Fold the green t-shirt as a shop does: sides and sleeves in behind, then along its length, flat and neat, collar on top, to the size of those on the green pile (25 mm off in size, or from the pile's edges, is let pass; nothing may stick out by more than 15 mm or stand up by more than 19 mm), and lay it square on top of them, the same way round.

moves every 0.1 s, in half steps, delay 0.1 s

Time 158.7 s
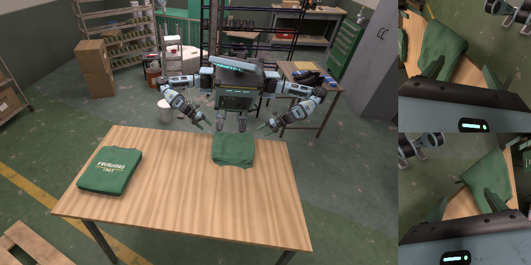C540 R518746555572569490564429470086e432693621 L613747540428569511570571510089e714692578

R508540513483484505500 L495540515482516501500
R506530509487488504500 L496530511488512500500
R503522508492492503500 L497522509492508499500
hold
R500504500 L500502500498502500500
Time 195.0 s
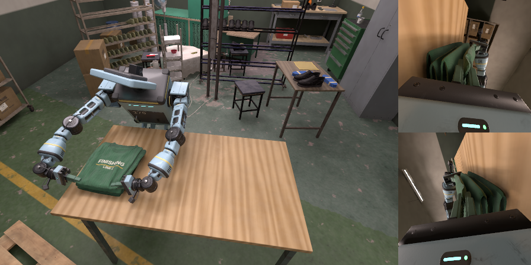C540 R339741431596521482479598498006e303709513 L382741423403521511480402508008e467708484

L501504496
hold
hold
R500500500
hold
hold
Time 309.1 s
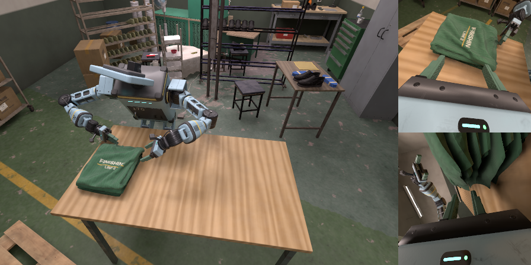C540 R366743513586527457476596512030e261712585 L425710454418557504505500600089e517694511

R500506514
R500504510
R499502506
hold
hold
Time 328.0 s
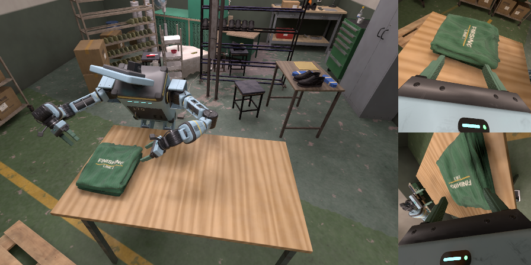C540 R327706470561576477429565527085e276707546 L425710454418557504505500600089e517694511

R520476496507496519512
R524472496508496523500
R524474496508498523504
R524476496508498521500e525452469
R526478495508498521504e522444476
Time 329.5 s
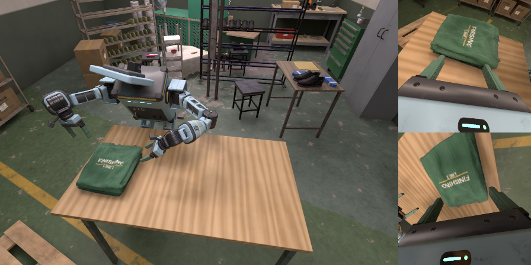C540 R342692468523597492408524530108e293677529 L425710454418557504505500600089e517694511

R500502500502504500500
R500502502504510499500e497492505
R499502504506516499500e494480509
R499502506506522499496e492478512
R499506506506526501500
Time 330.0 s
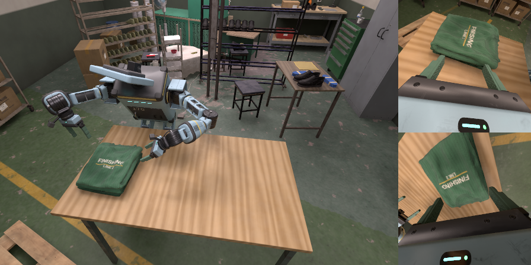C540 R342693468522597493410523537108e292675530 L425710454418557504505500600089e517694511

R499508506508526501500
R499512506508528501500
R497516509509528503496
R497518509509528503500
R499518506509528503500
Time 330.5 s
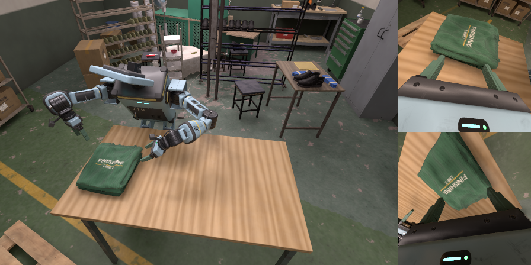C540 R342696470520598494422519560100e291675532 L425710454418557504505500600089e517694511

R499520506509530503500
R499522508507530503496e493500505
R499526508507528503500
R499526506507528503500
R501528506507528503500
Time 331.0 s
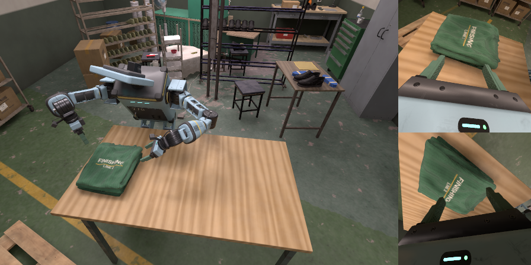C540 R342701472516599496442513581096e289676533 L425710454418557504505500600089e517694511

R501528506507528503495
R499530508507528503500
R499532506505528503500
R499532506505528503500
R499532506505530503496
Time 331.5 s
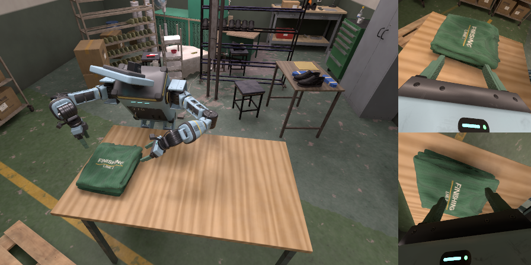C540 R342710474512599498466507594091e288679533 L425710454418557504505500600089e517694511

R499534508505530505500
R501536508505528505497e496504503
R501542506505528503500
R499548506505528503497
R499552506503526506500
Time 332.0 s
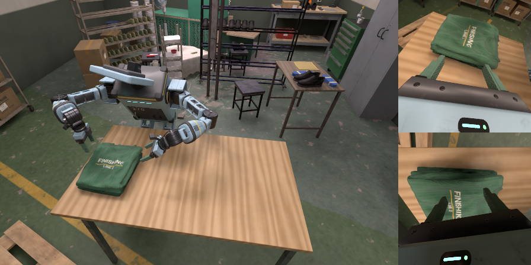C540 R341720476508600499493502600084e286681534 L425710454418557504505500600089e517694511

R501548506503524506500
R501538504503518504500
R500526502500512502500
R500512502500506500500
hold
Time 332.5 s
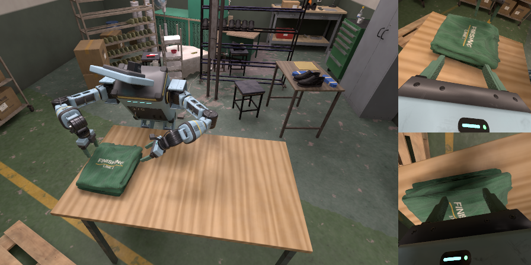C540 R342731477504600500513500599081e286686533 L425710454418557504505500600089e517694511

hold
hold
R500502500
R498506500500500502500
R498510500
R500512500
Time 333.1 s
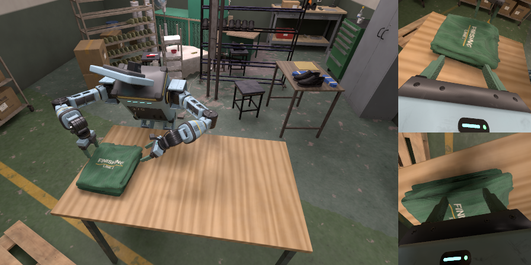C540 R341732478504600500514500599081e286687534 L425710454418557504505500600089e517694511

R500512500
R500512500
R500512500
R500512500
R498510500
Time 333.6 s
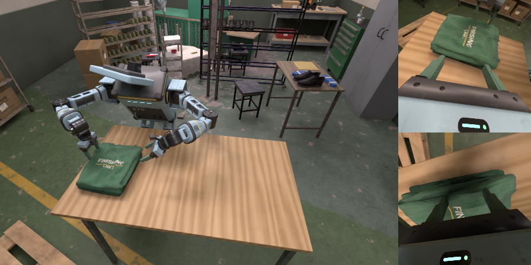C540 R341736477504600500514500599081e285688533 L425710454418557504505500600089e517694511

R498510500
R498512500500500500497
R498512500e500498500
R498512500
R498510500
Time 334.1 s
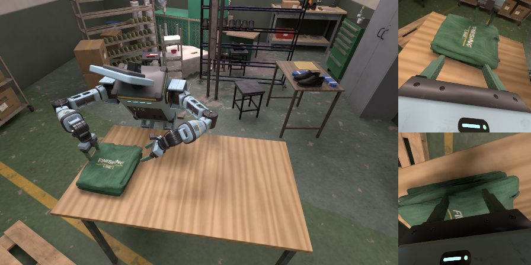C540 R341739478503600500514500599078e285689534 L425710454418557504505500600089e517694511

R498512500
R498510500
R498510500500500500503
R500508500
R500506500
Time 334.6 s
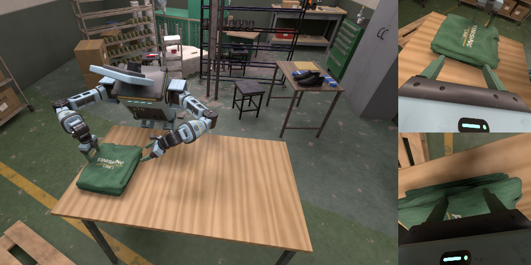C540 R340741478503600500514500599081e285690534 L425710454418557504505500600089e517694511

R500504500500500500497
hold
hold
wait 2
R500496500
R500494500498502500503
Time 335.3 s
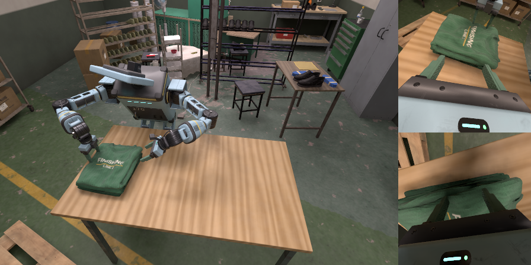C540 R340742478503600500514500599078e285691534 L425710454418557504505500600089e517694511

R500488500
R500484500500500500500
R500478500500500500497
R500476500
R500474500
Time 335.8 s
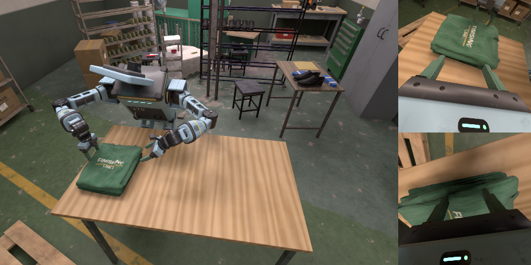C540 R340738478503600499515501599078e284689534 L425710454418557504505500600089e517694511

R500472498
R500474498
R500480500
R502488500500498500503
R500496500
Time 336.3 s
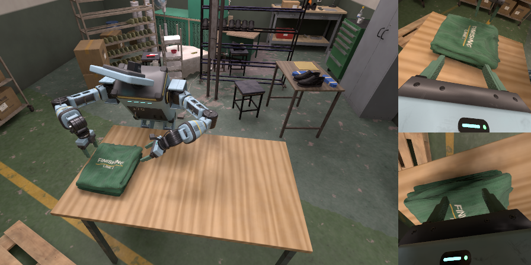C540 R340731478503600499514501599078e285686534 L425710454418557504505500600089e517694511

hold
hold
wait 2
R517498491502500500494
R537496481e534490472
R555494468502500500494e548488463
